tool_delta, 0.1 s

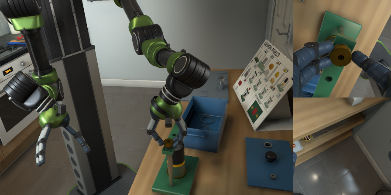R -287 495 620, 29 71 -64, -68 -32 -66, 126, tips 0 -75 146, 12 74 147, -12 74 147. L 17 503 653, -1 100 -1, -100 0 7, 24, tips 0 21 144, 12 -20 146, -12 -19 145. Base. Camera 707, -4 47 88, 100 9 0

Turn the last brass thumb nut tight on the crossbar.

R500500499i500500500m500500500 L500501500500500501500t500500500i500500500m500500500 B500500500
